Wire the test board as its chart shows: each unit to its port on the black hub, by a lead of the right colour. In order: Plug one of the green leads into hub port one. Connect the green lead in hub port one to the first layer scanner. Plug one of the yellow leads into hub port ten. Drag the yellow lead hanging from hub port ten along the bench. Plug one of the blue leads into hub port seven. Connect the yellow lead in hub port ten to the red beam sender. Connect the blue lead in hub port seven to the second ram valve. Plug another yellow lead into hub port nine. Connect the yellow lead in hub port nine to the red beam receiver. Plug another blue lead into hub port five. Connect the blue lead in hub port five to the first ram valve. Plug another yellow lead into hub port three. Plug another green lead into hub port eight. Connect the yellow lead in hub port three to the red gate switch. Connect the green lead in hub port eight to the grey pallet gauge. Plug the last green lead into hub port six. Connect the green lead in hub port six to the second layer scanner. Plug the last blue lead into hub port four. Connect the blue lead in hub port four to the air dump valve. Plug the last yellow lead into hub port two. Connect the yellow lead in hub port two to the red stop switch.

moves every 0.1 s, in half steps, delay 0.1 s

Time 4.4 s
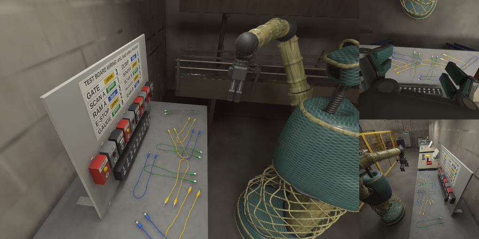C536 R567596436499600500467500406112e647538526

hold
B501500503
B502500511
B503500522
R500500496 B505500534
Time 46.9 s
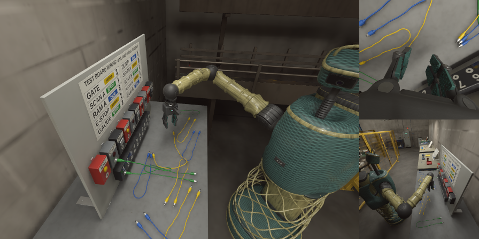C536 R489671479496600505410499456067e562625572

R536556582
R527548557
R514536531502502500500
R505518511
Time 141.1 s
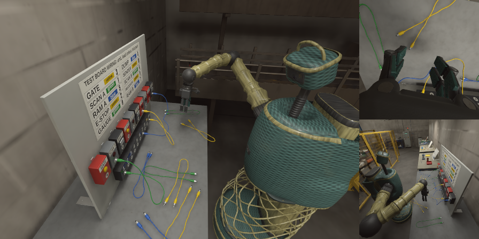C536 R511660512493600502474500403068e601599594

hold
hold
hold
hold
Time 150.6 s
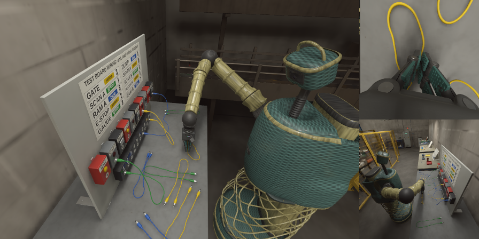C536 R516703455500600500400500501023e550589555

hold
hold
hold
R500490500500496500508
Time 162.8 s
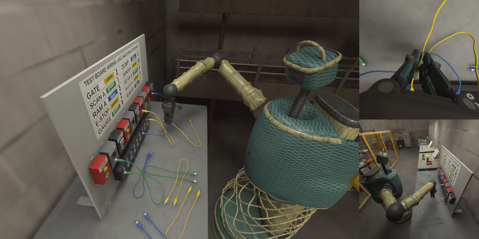C536 R479679494493600502474500403012e566600577

R422512485500466502500e450512466
R437516492500484502500e460512473
R457516497
R480510502500500502500
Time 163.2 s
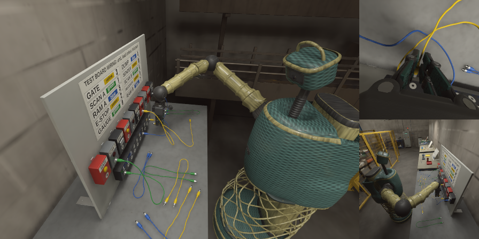C536 R465682492493600501490500401012e557602570

R496502500
hold
hold
R487498493
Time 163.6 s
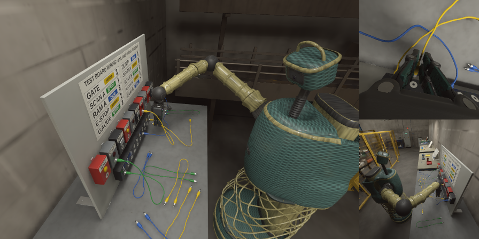C536 R465683492493600501490500401012e557602570

R473496491
R473496493
R480498498
R484498500
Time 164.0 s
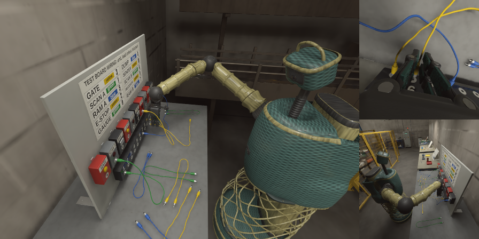C536 R459682491493600501490500401012e553602567

R482500500e492508497
R480500500
R480500502
R482500502
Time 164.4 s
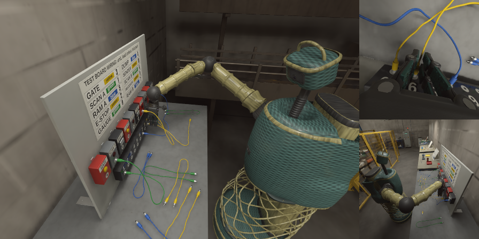C536 R457682491494600501490500401012e551603565

hold
hold
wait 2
R496500500
R502500500
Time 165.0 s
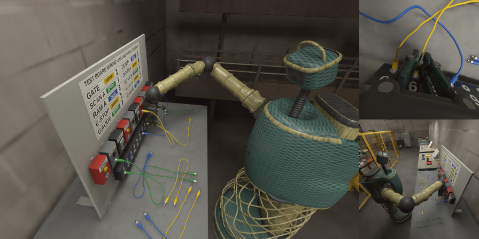C536 R456682491494600501490500401012e551603565

R504500500
hold
hold
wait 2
R502498498500500500521
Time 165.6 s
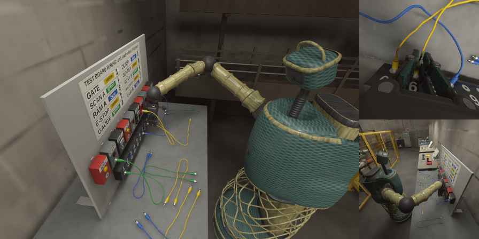C536 R456682491492600501490500401012e552603566

hold
hold
R502500500
hold
hold
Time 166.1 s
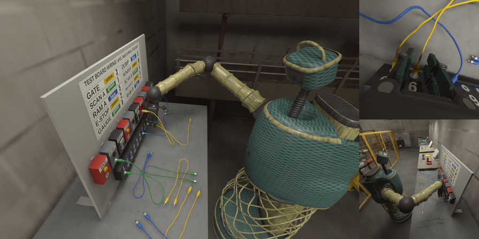C536 R457682491492600501490500401033e552603566

hold
R508484501
R521468504
R544454515500506500500e538486528
R564450527500516498500e555486542
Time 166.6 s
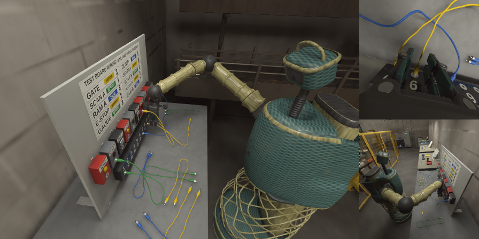C536 R460678492492600501489500401033e557600569

R575460539498536496500e564482545
R580474545497554494500e568484544
R580486545499566494500e566492542
R576494545499570494500e563498541
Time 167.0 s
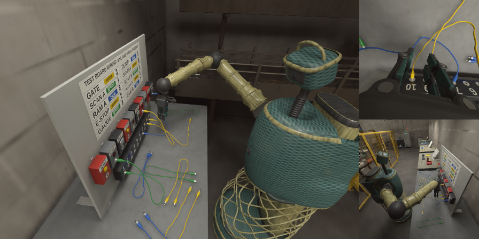C536 R477670501495600501459499409033e572597579

R572502546497570494500e563504541
R572508546497570494500e566510542
R572512546495572495500e568518544
R570516546496572497500e572524544
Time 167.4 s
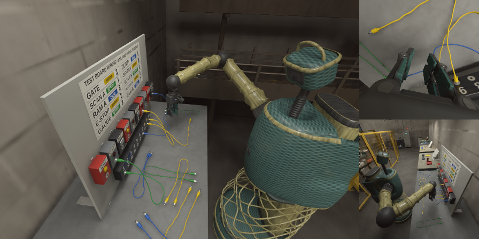C536 R493671511498600501418499443033e587600589

R570522544496570497500e572530542
R568528544496570497500e574540543
R570534546496566498500e580552545
R574544547496558498500e586566546
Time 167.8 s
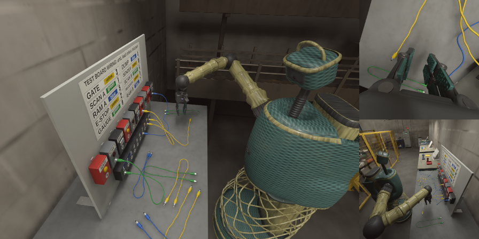C536 R508677522499600497400499494033e604609600

R570554544498538498500e577574541
R559560537500518498500
R537552522
R519538510
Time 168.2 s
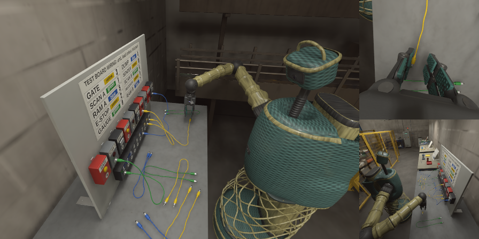C536 R522689531499600495402500518033e619624607

R506520501
hold
hold
R500498500
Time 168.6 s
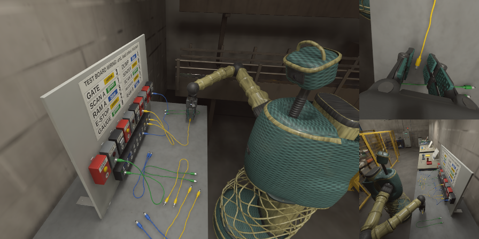C536 R524693532499600495402500518033e619625607

R500502500500500500490
R498518500500502500500
R494534501500504500500
R494538501
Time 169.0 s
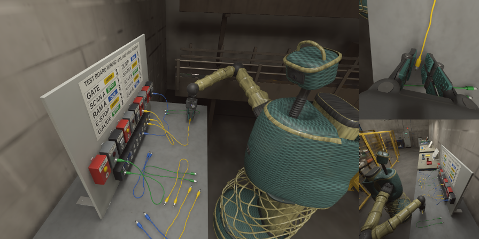C536 R523697532499600495402500519023e618625607

R498534500
R502526498
R502518498
R500508498
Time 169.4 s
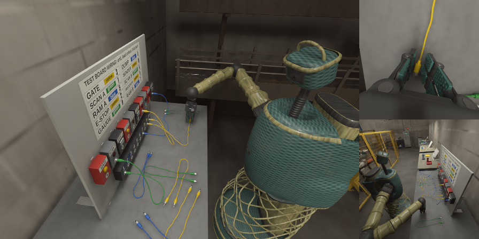C536 R523703532499600495402500520023e617626607

hold
hold
R500504500500500500490
R500504500500500500490
R500504500498500500490
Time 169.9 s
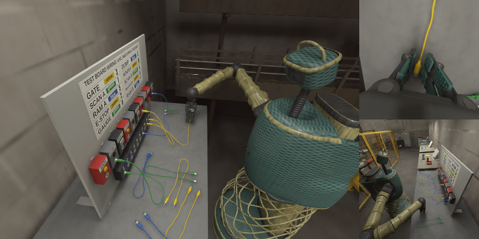C536 R523703532499600496402500520018e617625607

R500502498498500500493
R500502498500500500493
R500502498500500500494
hold
